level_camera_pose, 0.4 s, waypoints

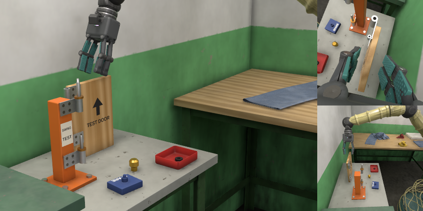R -193 294 1400, -24 91 -34, -81 1 59, 52. Camera 555, 0 28 96, 100 1 0
R452574600476591466419501559052

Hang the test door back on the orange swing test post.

R450581597476591466420501559041
